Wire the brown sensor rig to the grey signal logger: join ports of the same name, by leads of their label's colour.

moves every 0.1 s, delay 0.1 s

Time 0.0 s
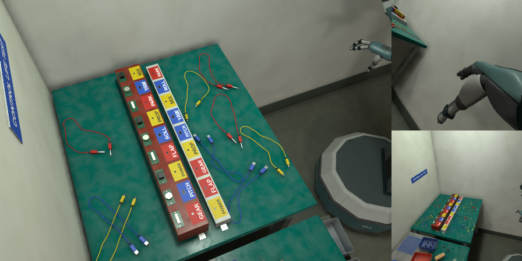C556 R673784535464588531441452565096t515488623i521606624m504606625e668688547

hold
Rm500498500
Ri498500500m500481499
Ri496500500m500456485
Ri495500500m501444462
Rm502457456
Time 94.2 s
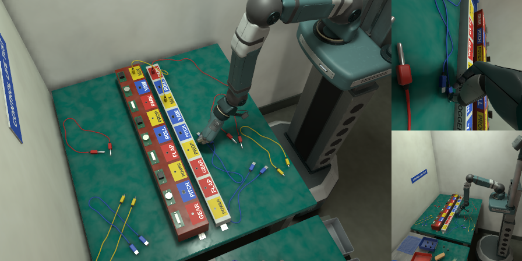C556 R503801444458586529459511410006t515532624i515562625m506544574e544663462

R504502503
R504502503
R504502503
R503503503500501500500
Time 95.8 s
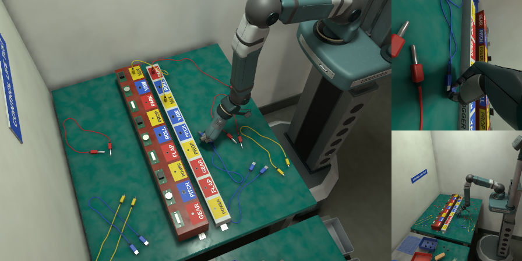C556 R506802447458586529458510410006t515533624i515563626m506544573e543664462

Rm500500497
Rm500500497
Rm500500497
hold
Rt502509498i502489497m500500497
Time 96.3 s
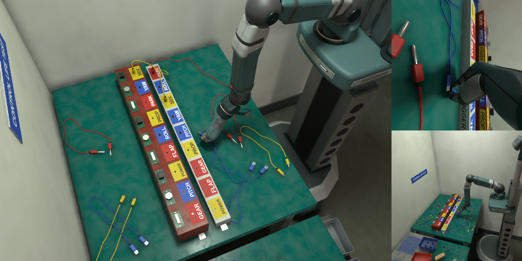C556 R506802447458586529458510410005t514534624i515562625m506544568e543664462

R500500500m500500497
R500498500t502510497m500500497
R500494500m500500497
R500489500t502507498i501494498
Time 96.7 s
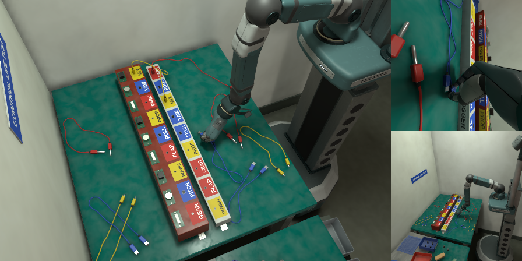C556 R506801447458586529458511410004t515533624i516561625m507544565e543664462

R500485500t502504499i500496499m500501499
R500486500m500500501
Rm500500502
Rm500500503
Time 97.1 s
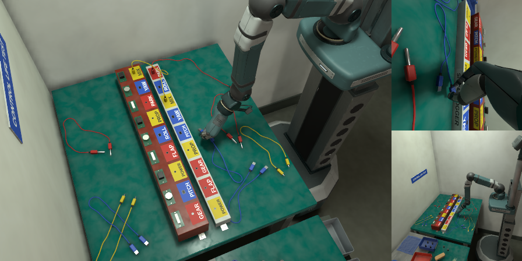C556 R506796447458586529458510410006t515533624i516562626m507545564e545658463

hold
hold
hold
R498494502505497496500
R497489504510494492500
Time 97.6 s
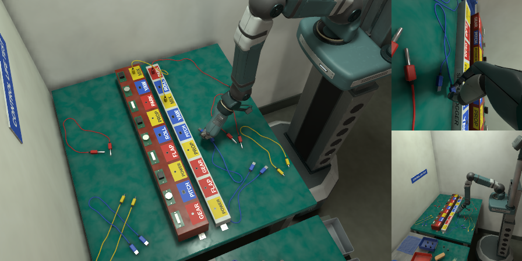C556 R506796447458586529458511410006t515533624i515562626m507545566e545658463

R497489506512493491500t501505499
R496493508511492490500
R494496509511492490500
R494498509511492490500
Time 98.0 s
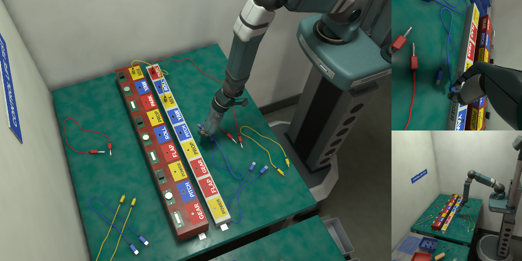C556 R505792450466585540470530409006t516533624i515562626m507545566e547652465

R495499510510493489500
R494500510509493489500
R493502510509492488500
R493503510509491488500
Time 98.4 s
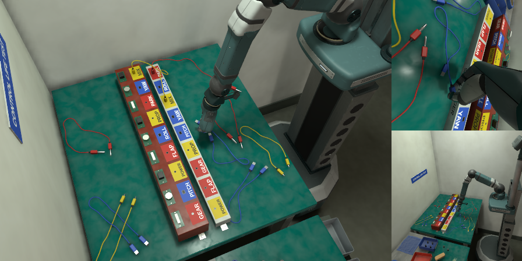C556 R503792454474583549487547413006t516533624i515562626m507545566e546651467

R492503509508491488500
R492504509507492488500t501506498i501493498
R491505508506492488500t501505498i501494498
R490506506506491487500t501506498i501493498m500500499
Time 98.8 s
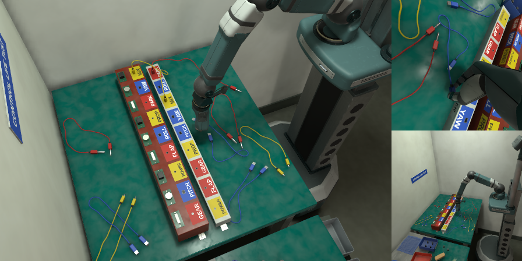C556 R500793458482581556508558419006t516533624i515562626m507545566e543657469

R489507503505491488500t501507498i501493498
R489508501504492489500t501509498i501492498m500500498
R493505500t501510497i501491497m500500498
R497502500501499498500t501511497i501490497m500500498
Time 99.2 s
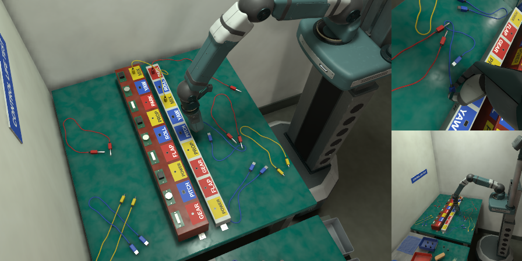C556 R495796460489579560529560426005t516533624i516561625m507545565e539667469

R500500500t501509498i501492498
Rt501505499i501495499
R500500500500500501500t501504499i501496499m500500501
R497499498499498503500m500500502
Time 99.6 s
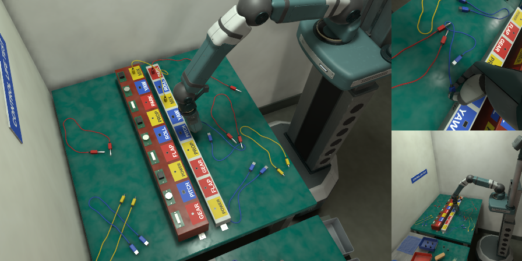C556 R494796460490579561531560427005t515534624i515561626m507545564e539669469

R494497496497495506500
R496496496496492510500m500500502
R499496498495490513500
R501497499495489514500
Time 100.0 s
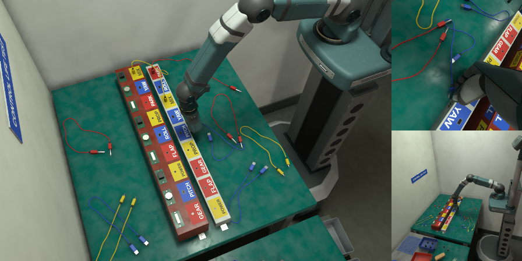C556 R492796459479580556531560426005t516533624i516562626m507544566e540665469

R501497499495489514500
R500498499496489514500
R500499499497488515500
R501499499497488515500
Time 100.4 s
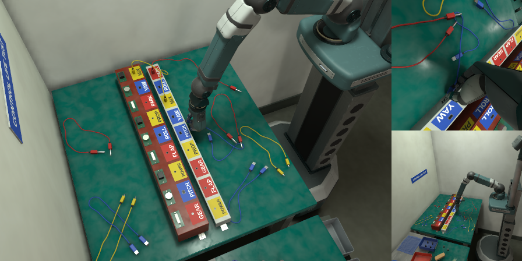C556 R492794458453576545530561427004t516534624i516561625m507544566e542658469

R500499499498489514500
R500500499499493508500
hold
hold
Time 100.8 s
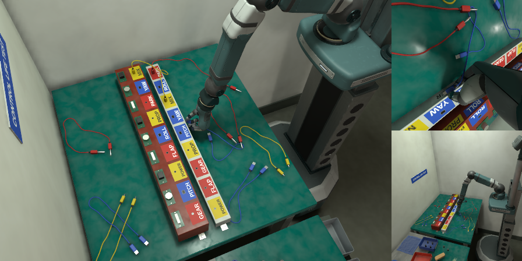C556 R491794457434567534529565430004t516534624i516561625m507544566e543656469

R499493499497507500500i500494498
R497487498493514501500t500505499
R495486496492517501500m500500499
R493487495491517500500
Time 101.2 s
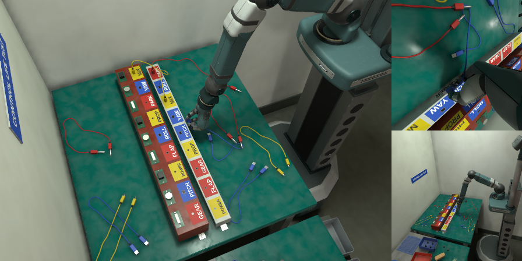C556 R491791457437568537521561424003t516534624i516560625m507544566e544654469

R491488494491517500500
R490489494491516500500
R490490494491516500500
R490490494491516500500
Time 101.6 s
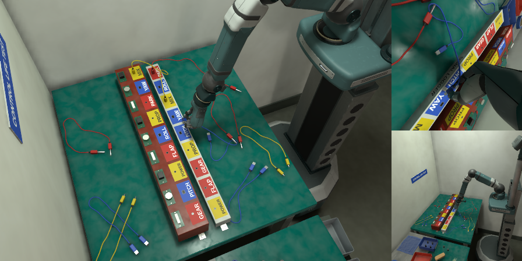C556 R488786455446573543503552415003t516534624i516560625m507545565e545651470

R489490493491516500500
R489491493490516500500
R489491493490516500500
R488492493490515500500
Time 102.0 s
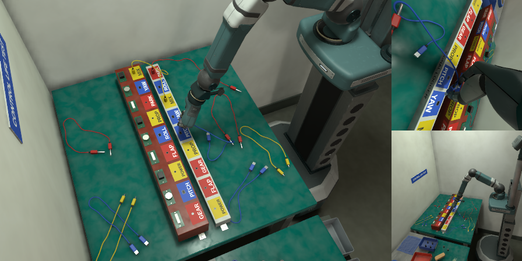C556 R483782452459580544478538410003t516534624i516560625m507545565e546649471

R488492493490515500500
R488493493490515500500
R488493494490515500500
R488494494489515500500
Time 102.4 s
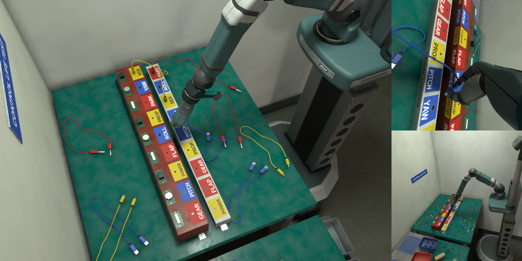C556 R478779448469586540457524413003t516534624i516560625m507544565e546649471

R488494494489515500500
R488494494489515500500
R489495494489515499500
R489496494489514499500
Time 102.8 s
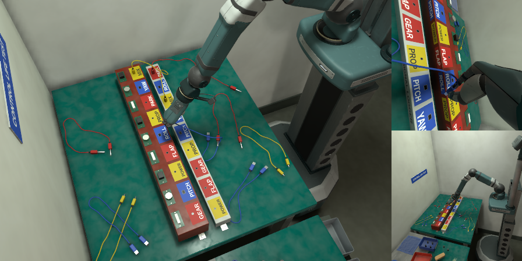C556 R473776445478592531438511422003t516534624i516560625m507544565e545650472

R489497494489514500500
R489497495488514500500
R489498495488514499500
R490500495488514499500
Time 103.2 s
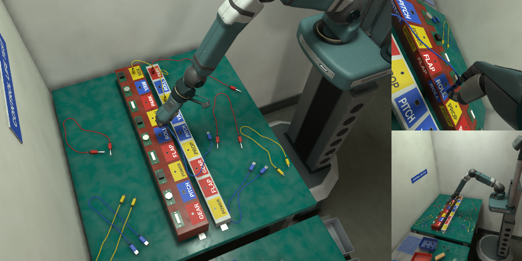C556 R469775442484597519422500437003t516534624i516560625m507544565e544651472

R491501496488514500500
R492502497488514500500
R494506498488514499500
R495509498488512499500
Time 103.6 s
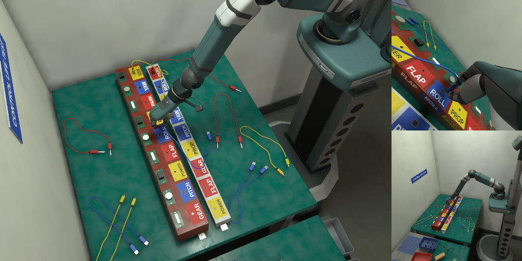C556 R465775440488599505412492454003t516534624i516560625m507545565e543654472

R497506499493507500500
hold
hold
R500499500500500500500
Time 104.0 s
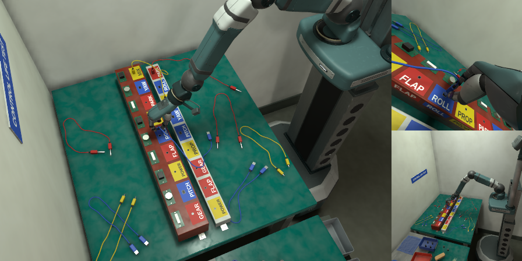C556 R463778439489599494406488468003t516534624i516560625m507544565e542657472

R500500500500499501500
R500501499504495503500
R501502498508489505500
R502502497510487507500
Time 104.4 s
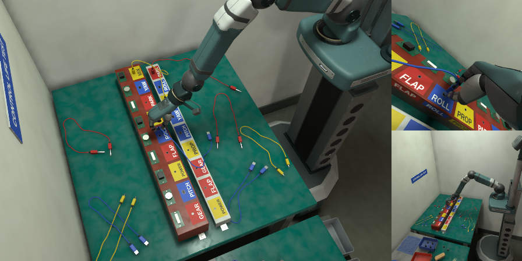C556 R463778439488599494407487467003t516534624i516560625m507545565e542657472

R502502497510488507500
R500503498506492504500
R500504499
R501503499
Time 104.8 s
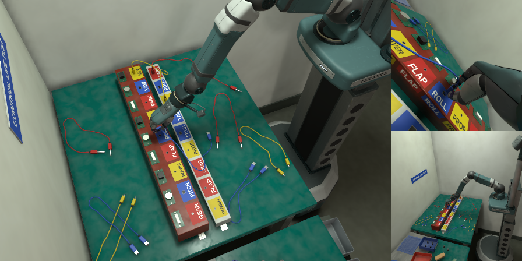C556 R463779438478597506416484448003t516534624i516560625m507545565e542658471

R503501499
R502501498t501507498i501494498m500500499
R499501497m500500498
R499501498499501499500
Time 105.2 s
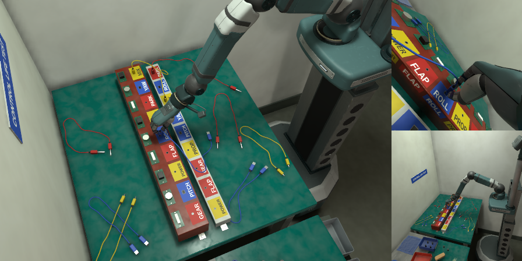C556 R464780438478597505416484448003t516534624i516560625m507545565e542658470

R500501500497503498500i501494499
R500501501495506497500t501508497i501493498
R499502501493508496500t501509497i501491498
R499503502493508497500t501510497i501490497m500501499
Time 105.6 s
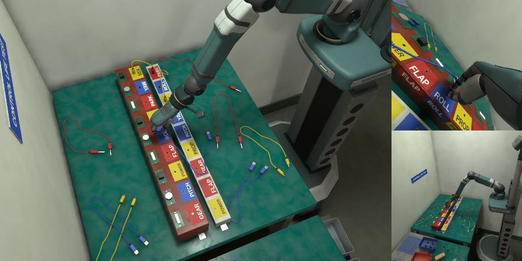C556 R464780437481598502413484453003t516535624i516560625m507544564e542658471

R499503502495506498500t502511496i502489496
R499504503497504498500t502512496i502488496
R499505504498503499500
R498505504
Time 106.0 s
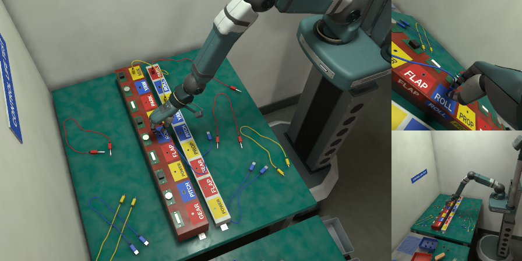C556 R464780438485599496409484462002t516535624i516558625m507545563e541659471

R498506504500501499500
R498506503500501499500
R499506502
hold
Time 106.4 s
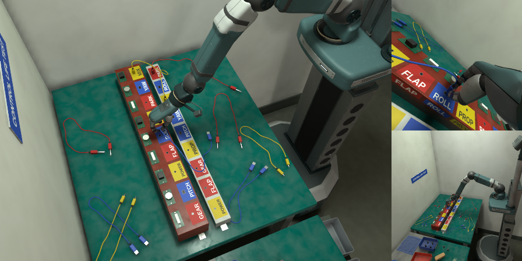C556 R463780439485599495408484464002t516535624i516558625m507545563e541659472

hold
R499500501
R499495501
R499495501
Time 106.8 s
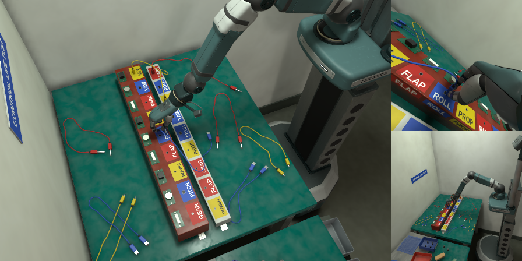C556 R463780439485599495408485465002t516535624i516558625m507545563e541658472

hold
hold
hold
hold
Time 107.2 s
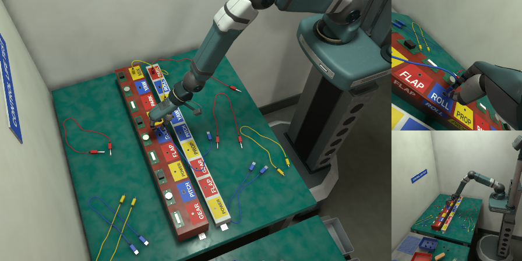C556 R463778439485599495408485465002t516535624i516558625m507545563e541657472

R501499498504495502500
R502499496507491504500
R502500495509489505500
R502501495509490504500
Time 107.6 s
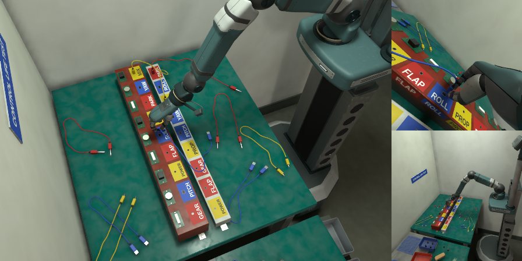C556 R463778439483598500411484458002t516535624i516558625m507545563e542657472

R501502497505494502500t500506498
R500503498t500506498
R500503499t498497503i499503503m499498512
R500501500500500500500
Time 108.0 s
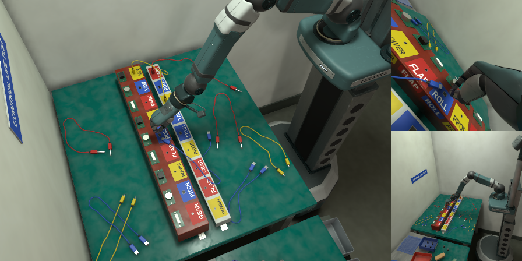C556 R464779438478597506416485448000t517541622i517552623m507545563e542658470

Rt499499502i500500502
Rt500500501m500500502
R502495499503496501500t500494500i499506500m500500501
R505489496507491503500
